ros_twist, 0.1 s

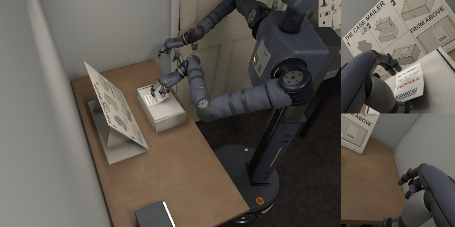R 500 -340 132, 34 1 -94, 94 0 34, 47, tips 15 4 124, 15 89 125, 6 43 74, -10 40 66, -22 39 60. L 541 -76 116, 34 16 -92, -83 -41 -38, 60, tips 15 -9 124, 23 -85 125, 6 -84 125, -10 -40 66, -21 -40 59. Base. Camera 537 889 1068, -4 -66 -75, -100 4 1

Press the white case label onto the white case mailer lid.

right_twist: {linear: {x: 0.000, y: 0.000, z: 0.000}, angular: {x: 0.00, y: 0.00, z: 0.00}}
right_gripper: {position: 0.047}
right_thumb: {thumb_x: 0.000, thumb_y: 0.000, thumb_z: 0.000}
right_index: {index_x: 0.000, index_y: 0.000, index_z: 0.000}
right_middle: {middle_x: 0.000, middle_y: 0.000, middle_z: 0.000}
right_ring: {ring_x: 0.000, ring_y: 0.000, ring_z: 0.000}
right_little: {little_x: 0.000, little_y: 0.000, little_z: 0.000}
left_twist: {linear: {x: 0.010, y: 0.005, z: -0.010}, angular: {x: -0.29, y: 0.59, z: 0.00}}
left_gripper: {position: 0.060}
left_thumb: {thumb_x: 0.000, thumb_y: 0.000, thumb_z: 0.000}
left_index: {index_x: 0.000, index_y: 0.000, index_z: 0.000}
left_middle: {middle_x: 0.000, middle_y: 0.000, middle_z: 0.000}
left_ring: {ring_x: 0.000, ring_y: 0.000, ring_z: 0.000}
left_little: {little_x: 0.000, little_y: 0.000, little_z: 0.000}
cmd_vel: {linear: {x: 0.000, y: 0.000}, angular: {z: 0.00}}
